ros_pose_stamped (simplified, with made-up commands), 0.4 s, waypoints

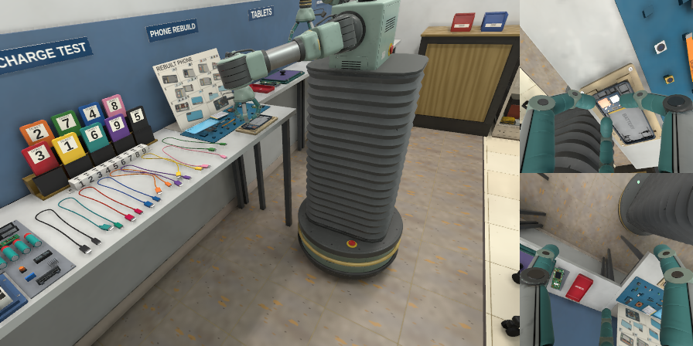R 380 -246 1082, 0 0 -100, 0 100 0, 142, tips 0 -82 147, 71 41 147, -71 41 147. L 395 286 849, -10 0 -99, 99 1 -10, 35, tips 0 28 133, 22 -13 132, -21 -12 132. Base. Camera -298 1200 1310, 49 -68 -54, -84 -54 -8
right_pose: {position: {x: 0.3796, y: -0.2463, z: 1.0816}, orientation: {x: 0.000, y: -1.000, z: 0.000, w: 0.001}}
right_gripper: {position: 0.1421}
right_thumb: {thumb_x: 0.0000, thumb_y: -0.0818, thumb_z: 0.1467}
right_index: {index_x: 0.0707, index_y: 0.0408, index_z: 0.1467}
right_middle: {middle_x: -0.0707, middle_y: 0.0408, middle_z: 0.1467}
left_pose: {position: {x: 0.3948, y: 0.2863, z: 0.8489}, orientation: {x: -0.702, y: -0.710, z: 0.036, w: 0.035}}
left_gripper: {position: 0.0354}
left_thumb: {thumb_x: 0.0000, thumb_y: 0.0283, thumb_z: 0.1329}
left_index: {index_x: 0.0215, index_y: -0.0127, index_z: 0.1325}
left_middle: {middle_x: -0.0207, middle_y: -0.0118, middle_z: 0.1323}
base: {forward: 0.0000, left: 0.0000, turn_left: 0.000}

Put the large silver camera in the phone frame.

right_pose: {position: {x: 0.3798, y: -0.2461, z: 1.0815}, orientation: {x: 0.000, y: -1.000, z: 0.000, w: 0.001}}
left_pose: {position: {x: 0.4849, y: 0.3163, z: 0.8336}, orientation: {x: -0.691, y: -0.723, z: 0.003, w: 0.004}}
left_gripper: {position: 0.0219}
left_thumb: {thumb_x: 0.0000, thumb_y: 0.0190, thumb_z: 0.1328}
left_index: {index_x: 0.0157, index_y: -0.0092, index_z: 0.1325}
left_middle: {middle_x: -0.0157, middle_y: -0.0093, middle_z: 0.1323}
base: {forward: 0.0000, left: 0.0000, turn_left: -0.001}
